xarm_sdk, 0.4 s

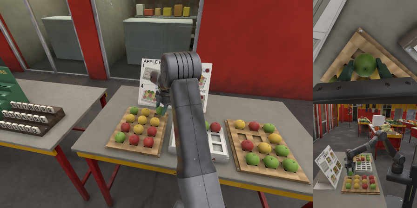R 512 435 50, -13 13 -98, -38 -92 -7, 55. Base. Camera -96 52 626, 67 45 -59, 56 -83 0
arm.set_servo_cartesian([512.4, 434.6, 50.3, -175.9, 9.9, -21.9])
arm.set_gripper_position(424)
base.move(0.0, 0.0, 0.0)

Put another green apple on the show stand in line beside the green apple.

arm.set_servo_cartesian([510.2, 347.3, 95.5, -177.7, 6.1, -22.2])
arm.set_gripper_position(401)
base.move(0.1, 0.1, 0.0)
